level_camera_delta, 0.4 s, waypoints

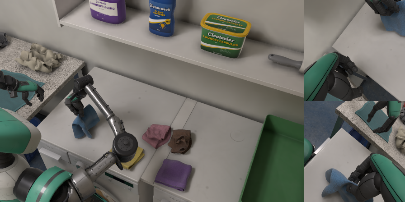R -338 1094 955, 20 97 -10, -88 23 42, 4, tips 15 27 124, 20 46 124, 4 47 125, -12 47 121, -27 49 109. L -561 1096 1040, 1 100 1, -78 1 -63, 38, tips 15 -20 125, 21 -73 125, 4 -73 125, -13 -73 122, -27 -75 110. Base. Camera 2066, 0 72 69, 100 0 0

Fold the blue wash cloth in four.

R472510514500500499496t505539483i498481489m502489494r500500500l500501500 L500500500500500500499t500501500i500500500m500500500r500500500l500500500 B500500500
